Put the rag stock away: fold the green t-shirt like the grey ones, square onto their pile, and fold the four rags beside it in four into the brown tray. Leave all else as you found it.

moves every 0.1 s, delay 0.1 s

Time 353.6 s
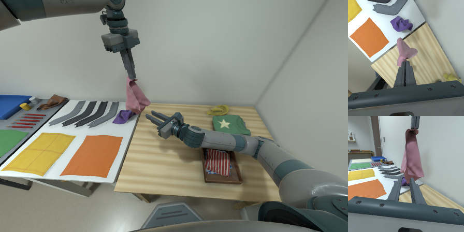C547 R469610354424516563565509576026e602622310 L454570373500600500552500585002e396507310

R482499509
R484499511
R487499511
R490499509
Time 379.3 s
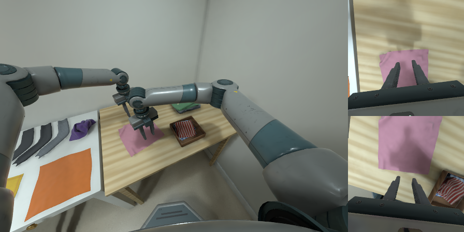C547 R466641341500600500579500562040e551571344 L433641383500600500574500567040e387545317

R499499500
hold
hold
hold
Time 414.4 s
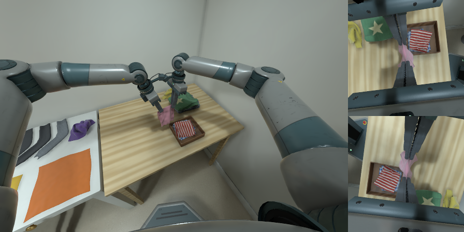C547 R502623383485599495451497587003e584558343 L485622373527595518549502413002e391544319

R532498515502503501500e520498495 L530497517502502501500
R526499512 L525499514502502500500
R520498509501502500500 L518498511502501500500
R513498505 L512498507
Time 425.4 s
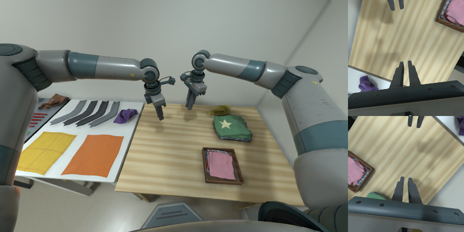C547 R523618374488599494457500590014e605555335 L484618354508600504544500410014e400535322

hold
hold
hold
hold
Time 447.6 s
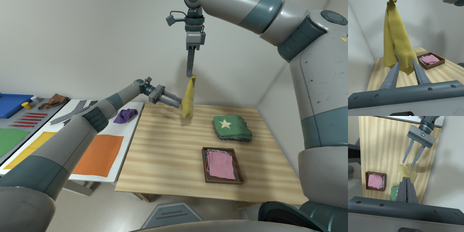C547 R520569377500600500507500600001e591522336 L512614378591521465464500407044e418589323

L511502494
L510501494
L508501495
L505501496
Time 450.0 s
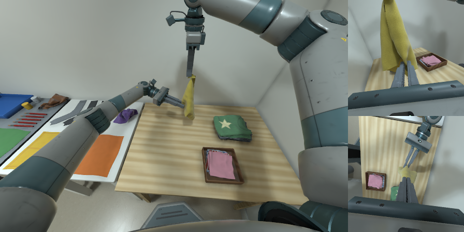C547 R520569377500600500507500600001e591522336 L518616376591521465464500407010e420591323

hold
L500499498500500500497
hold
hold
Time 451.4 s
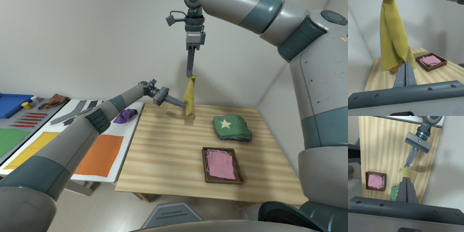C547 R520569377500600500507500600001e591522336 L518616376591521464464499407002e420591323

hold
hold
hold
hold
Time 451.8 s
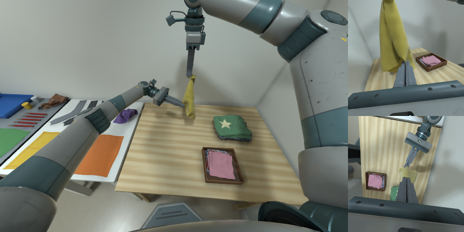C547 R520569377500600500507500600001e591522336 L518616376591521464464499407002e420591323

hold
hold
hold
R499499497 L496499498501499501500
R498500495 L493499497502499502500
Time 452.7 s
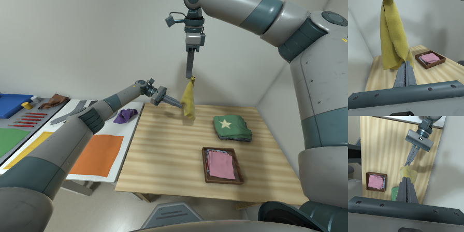C547 R519570375499600500506500600001e592522336 L513616375590527466465500406002e414589322

R490505481500498501500 L465498491506500512500
R489505479500498501500 L464498491506500513500
R488506478500498501500 L464497491505501514500
R488506478500498501500 L465497493505502515500e479471499
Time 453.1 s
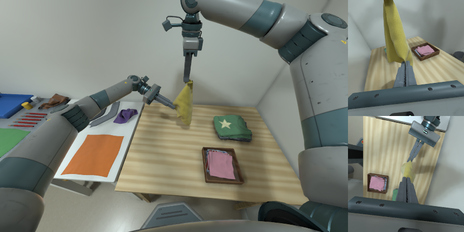C547 R515572369498600500504500600001e593523336 L502616373585541469465502406002e403584320

R488507478500497501500e498502501 L467497493504503515500e485470501
R487508478500497501500 L468497494504505514500
R487508477 L470496494505506514500
R486508477501498501500 L471495495505509513500
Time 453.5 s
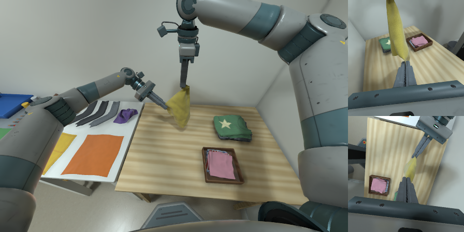C547 R511574362497600501501499600001e592524336 L491615371576557468461500408002e395574319

R485509477501498501500 L472494495506511513500
R485509477501498501500 L472494496506513512500
R484510477501498501500 L474494496507514511500
R483510477501498501500 L475494496507514511500
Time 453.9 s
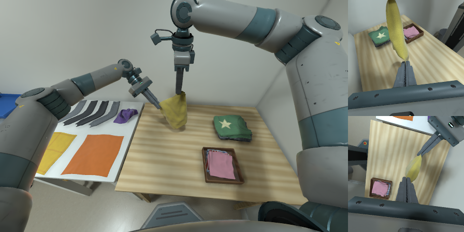C547 R506578354496600502499498600001e591524337 L481613370563569464450500413002e394566320

R482510476501498501500 L477494496507514510500
R481510476501498501500 L479493497508514510500
R481510476501498500500 L480493497508514510500
R479510476501498500500e481501505 L481493497509514510500
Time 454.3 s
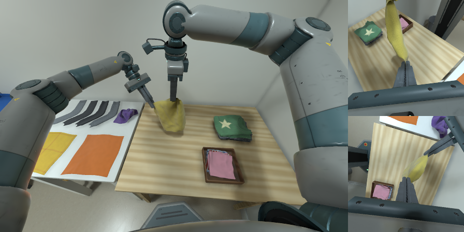C547 R500581347496600504496496600001e587525338 L473612369548579462437501423002e396559322

R478510476501498500500e478498504 L481493497509514509500
R477510476501498500500 L482492497509514509500
R476511476501498500500 L483492497509515508500
R475511476501498500500 L484492497509515508500
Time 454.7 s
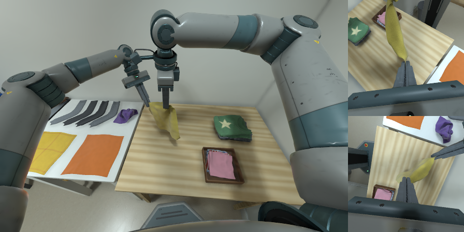C547 R492585339496600505494495600001e580524339 L467609369533587464425501434002e396553322

R474511477501497500500 L485493497509515507500
R474511478 L486492497509515506500
R473511478501498500500 L487493496508515505500e499487499
R473511479502498500500 L487493495508514505500e497488498
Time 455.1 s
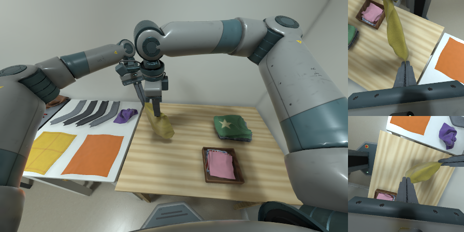C547 R483589332496600506492494599001e571525341 L462607368520593469414501449002e396548322

R473510480502498500500 L488493494508514505500e496487497
R473510480502498500500 L488493493508514504500
R472510481501498500500 L489492493508514503500
R471510482501498499500 L489493492508514503500
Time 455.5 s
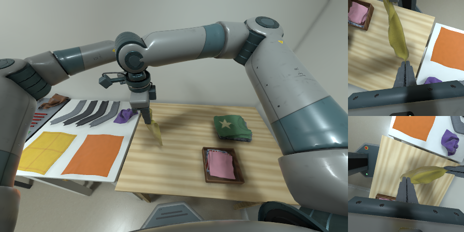C547 R474593325496600508489492599001e559525342 L457605366510596476407501464002e393543320

R471510483501498499500 L490494492509513503500
R473508484502498499500 L491494492508512503500
R477507486 L493495492507510502500
R481506489501499500500 L496495493506509501500
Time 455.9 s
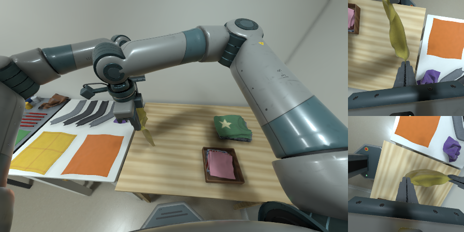C547 R464597320498600509487491599001e547526341 L454603364504599484402500478002e389541317

R487504492 L497496494504506501500
R491503495500499500500 L499497496503504501500
hold
L501499498501501500500
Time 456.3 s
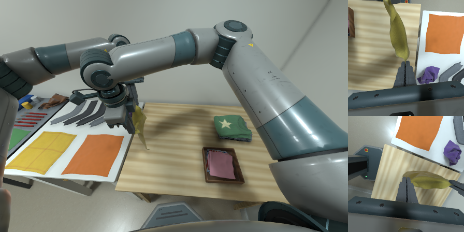C547 R459598318498600510486490599001e540527340 L452603363502599489401500485002e386540316

R501499499
hold
hold
hold
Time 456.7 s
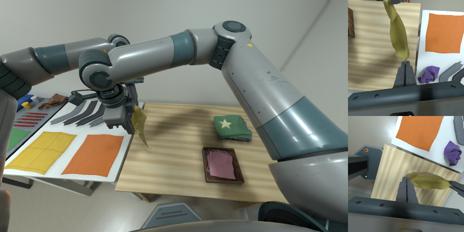C547 R459598318498600510486490599001e539527340 L452603362502599490401501486002e386540315

hold
L502499500
R502499499
hold
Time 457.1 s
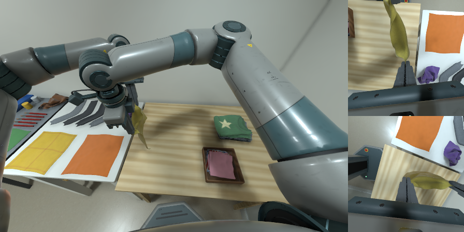C547 R459598318498600510486490599001e539527340 L452603363502599490401501486002e386540315

hold
hold
hold
hold
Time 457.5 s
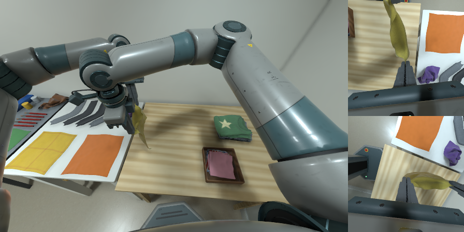C547 R459598318498600510486490599001e540527340 L453603363502599490401501486002e386540315

hold
hold
hold
hold
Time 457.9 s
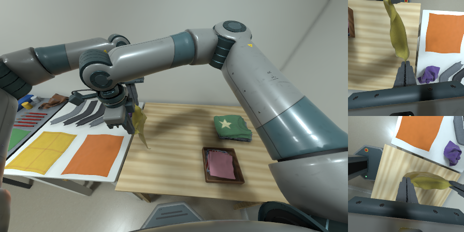C547 R459598318498600510486490599001e540527340 L453603363502599490401501486002e386540315

hold
R500500498 L500501499
R499501497 L499505498
R497503495 L496511497
R495506494500500499500 L495516496
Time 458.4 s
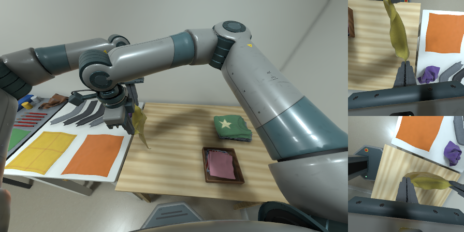C547 R459599317498600510486490599001e539527340 L452603363502599490401501486002e386540315

R495509492 L494521496501500501500
R495512491 L494525496
R497514492 L496528496501501501500
R499516494e496508501 L499528497
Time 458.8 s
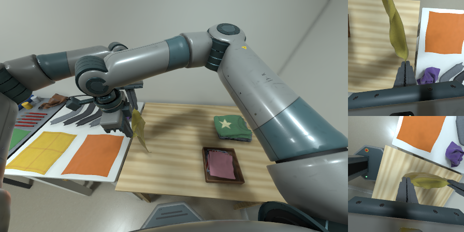C547 R457602315499600509486490599001e536529340 L450610362502599490401500486002e384544314

R503518496499500501500 L503527499501500499500
R508519498499500503500 L508524500502500498500
R517520500499500505500 L515522501502500496500
R525521502499500508500 L521519502501500495500
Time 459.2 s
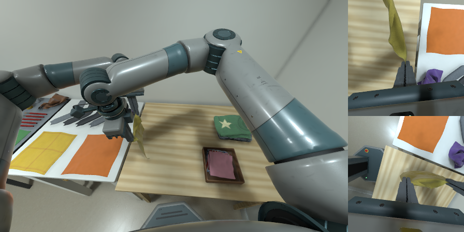C547 R457608314498600509486491599001e536532340 L450620361502600491401501486002e383549314

R529520503499500509500 L524517502501500494500
R529518503499499509500 L525515502501500493500
R528516503499499508500 L525513502501500493500e504512502
R528515502499499508500 L524511502501499492500
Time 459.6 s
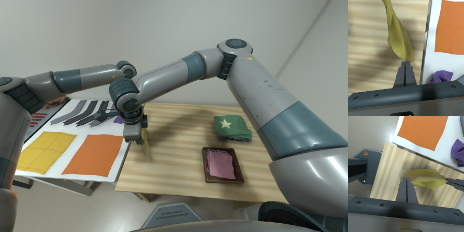C547 R465615315489599508487491599001e549539344 L457626362508599492401507486002e384554316

R528515502498500507500 L523511502501499493500
R528515503498500507500 L523512502501499493500
R528516503499500506500 L523512503502500494500
R527517503499500506500 L523513503502500494500
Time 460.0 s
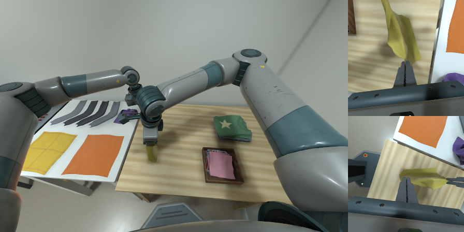C547 R474621316480598506487491599001e565546345 L465631363517598493402516486002e386559317

R527519502499500505500 L523514502501500494500
R526519503499499505500 L523514502501500494500
R526520502500499504500 L522515502501500494500
R525519503500500504500 L522515502501500494500
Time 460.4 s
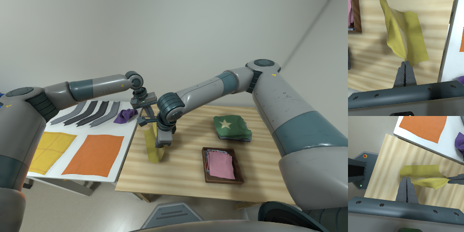C547 R483627318473596505487492599001e580554344 L472636364523597494404522486002e389564318

R525520502500500504500 L522515502501499495500
R525520503500500504500 L522514502501499495500
R526521502500500504500 L522513502501500495500
R526521502500500503500 L522513502501500494500
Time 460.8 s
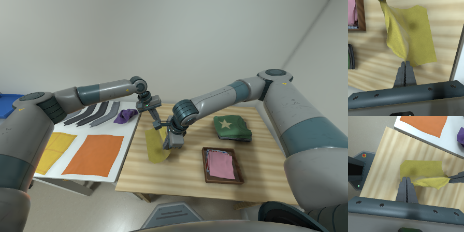C547 R492634319469595505488491599001e593561340 L480641365529595495405528485002e392569319

R525521502499500503500 L522512502501500494500
R525520503499500503500e536511483 L522512502502499494500
R525520503500500503500 L521511502502500495500
R525520503500500503500 L521510502501500495500
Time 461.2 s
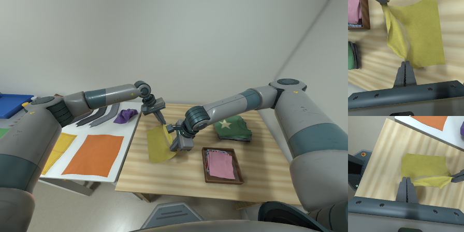C547 R500642320465594504488491599001e605566335 L487646366536593496407535486002e395574319

R525521502500500503500 L522510502501500494500
R525521503500499503500 L522509502501499494500
R523520502 L520508502501499494500
R521518502500500502500 L519507502501500495500e510509502
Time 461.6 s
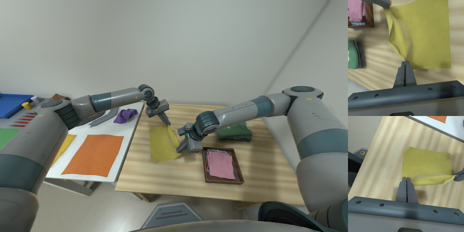C547 R509649321461592504488491599001e617570328 L495650368541591497410540486002e398579320

R518516501 L516506502501500496500
R515514501500500501500 L513505501501500497500
R511509501500500501500 L509503500
R508506500 L506501500501500498500
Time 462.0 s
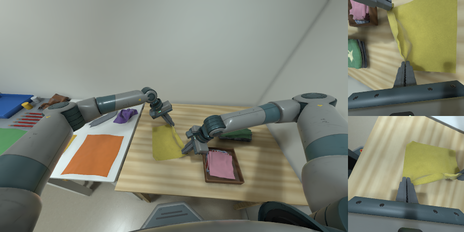C547 R515654322460591503488491599001e625573322 L500652369546589498412545486002e401581321

R504503500
L501499499500500499500
hold
hold
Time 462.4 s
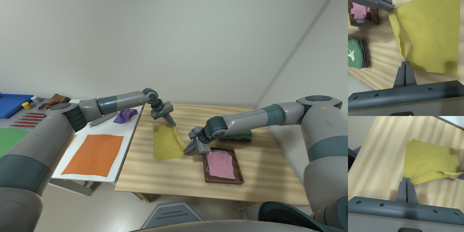C547 R517656323459591503488491599001e627573320 L502652369547588498413546486002e402582321

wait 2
R499499498 L499499499
R498499498 L498499499
hold
R498499499
L499499498
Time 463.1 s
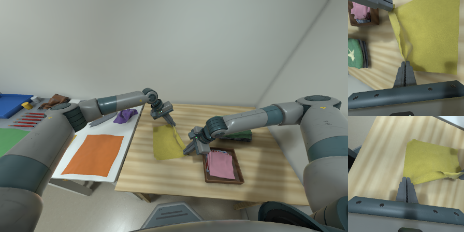C547 R517656323459591503488491599001e627573320 L502653369547588498413546486002e402582321

hold
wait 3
R501500499500500501500 L500500499
R502501499 L501501500
R504504500500499503500 L503503500
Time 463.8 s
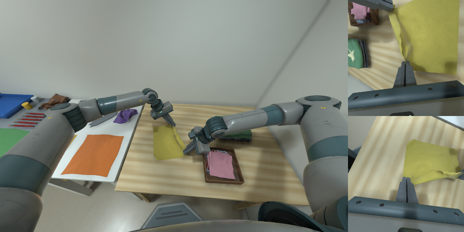C547 R517656323459591503488491599001e627573320 L502653369547588498413546486002e401582321

R506505500499499504500 L505505500
R508506500499499504500 L506507499500499499500
R509506500499500504500 L506507499
R506505500500500503500 L504505500
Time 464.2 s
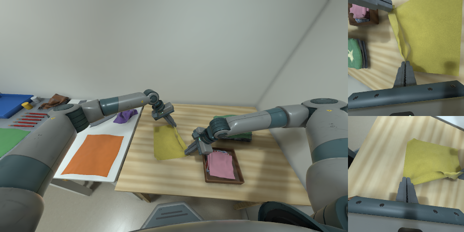C547 R519658323455589502488492599001e630574317 L504655369547588498413547485002e403583321

R504504500500500503500 L502503500
L501501500
hold
hold
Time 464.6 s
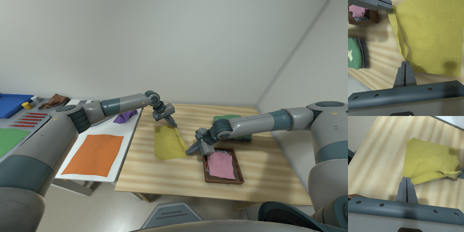C547 R521660323452588502488491599001e633575314 L505656369548588498413547485002e404585321

hold
R500499498500500500519
hold
hold
R499499499
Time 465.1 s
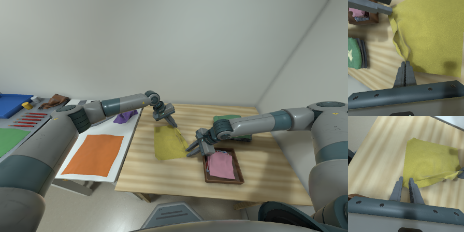C547 R521660323452588502488491599020e634575314 L505656369548588498413547485002e404585321

hold
hold
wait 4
R501498499500500499500
R503496500
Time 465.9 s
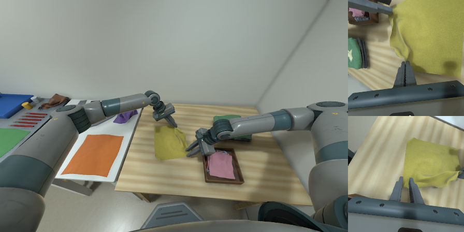C547 R521660323452588502488492599020e634575314 L505656369548588498413547485002e404585321

R507492500500501498500
R510489500500502497500
R512486501499503496500
R512484501498505495500
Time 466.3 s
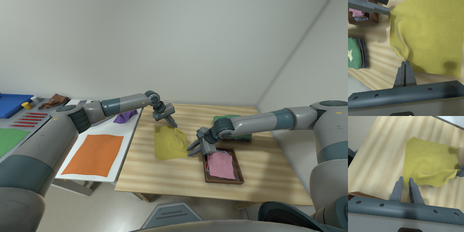C547 R523658323454589502489492599020e635573313 L505656369548588498413547485002e404585321

R509482500498507494500
R505480499498508493500
R501480498497510492500
R498480497496512492500e485486517
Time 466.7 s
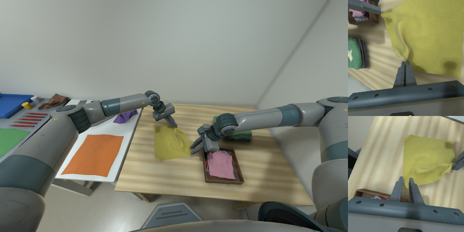C547 R527652324459591503495494600020e635569313 L505656369548588498413547485002e404585321

R497481496495515492500e480487519
R495482495495518491500
R494483493495519491500
R492485493496519491500
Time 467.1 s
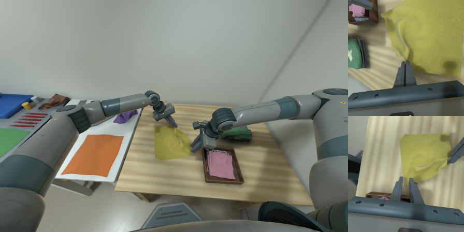C547 R526646323469595504512500599020e630564319 L505656369548588498413547485002e404585321

R491487493497518493500
R491489493497516494500
R493492495498512495500
R495494496499508496500
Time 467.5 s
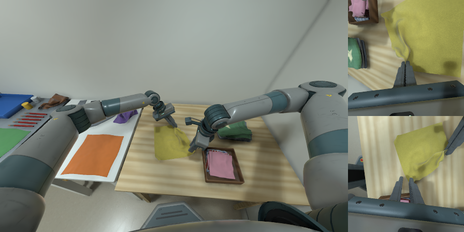C547 R524641321478597506533502594020e621562326 L505656369548588498413547485002e404584321

hold
R498498498500502499500
hold
hold
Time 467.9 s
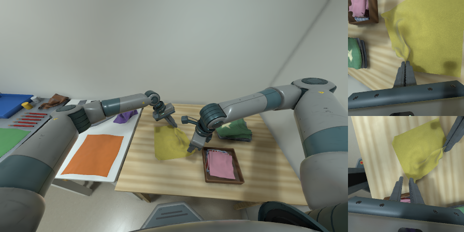C547 R523640320482598506540501592020e617562329 L505656369548588498413547485002e404584321

hold
hold
L500499499501500500538
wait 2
L499499498
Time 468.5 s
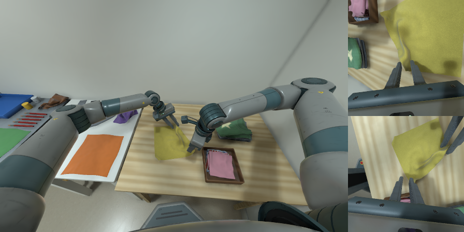C547 R522640320482598506540502591020e617562329 L505656369548588499413547485041e404584321

hold
hold
hold
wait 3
R499499499500502500520 L499498499
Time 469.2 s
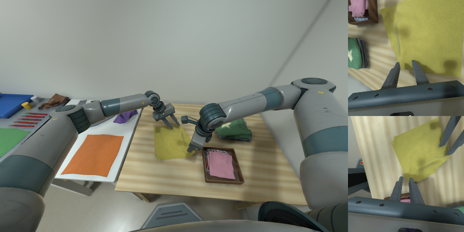C547 R522640320482598506540502591020e617562329 L505656369548588499413547485040e404584321

R498499498499503500500 L499496499
R496499498498506499500 L498493499
R495499498498509499500 L497490499499500501500
R493498498498512498500 L496487500499500502500
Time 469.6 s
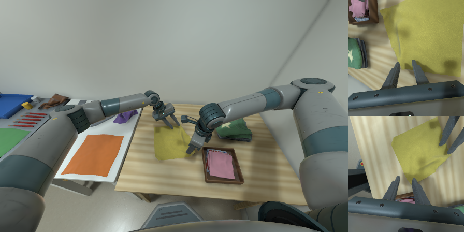C547 R522640320482598506543502590040e616562329 L505655369548588499413547485040e403584321

R491498497497515498500 L495485500500500503500
R489497496497518498500 L494483500500500504500
R488498496496520498500 L492483499500500505500
R487498495496520497500 L492483500500500506500
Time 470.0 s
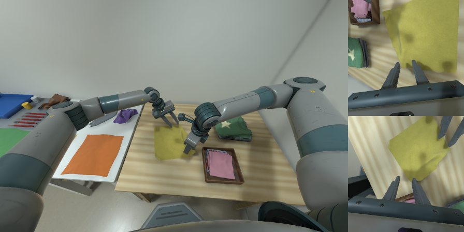C547 R519640320485599505558504582040e611563332 L503651369545589498412544485040e403580322

R486499495496520497500e475500512 L492484499500500506500
R485499495497520497500e475500512 L492486499500500507500
R484499495497521497500 L491487499500500508500
R484499494497521497500 L490488498500500510500
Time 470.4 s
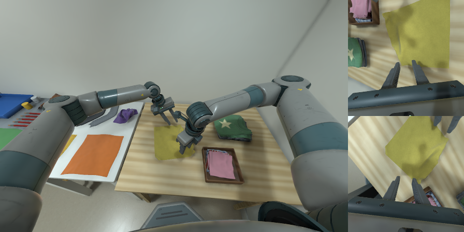C547 R515639318490599504576505565040e603563336 L501646369539592498409538485040e404575323

R483499494497521497500 L490489498500500512500
R483499494498521497500 L490489497500501514500
R482499494498520497500 L490490498501501515500
R483499494498519497500 L490491497501500515500
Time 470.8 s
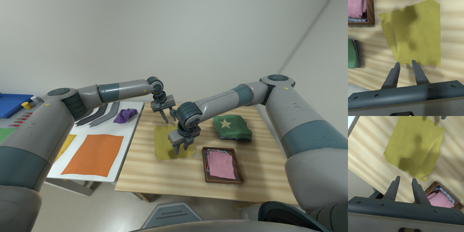C547 R509639317494600502590504544040e594564340 L497642369527596498405526485040e407568326

R483499494498518497500 L490492497501500515500
R485499494498516497500 L491494497500500514500
R487499495499513498500 L493495498500500512500
R491499496499509499500 L494497498500500509500
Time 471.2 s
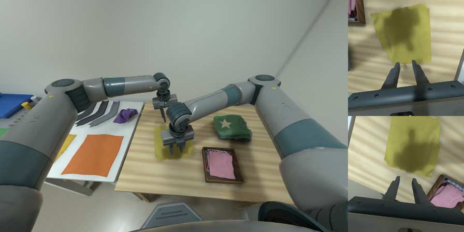C547 R504639315498600501597502523040e584566342 L494640368509600499401509486040e414561328

R494499497500506499500 L496498498501500506500
L497498499
L499498499500500502500
R499500499500501500500 L499499499500500501500
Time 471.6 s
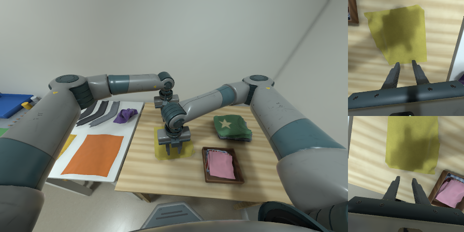C547 R501639314500600500599500515040e580566343 L492639368501600500401501486040e417559329

hold
hold
hold
hold
R499499499500499500500 L499499500 B499501498
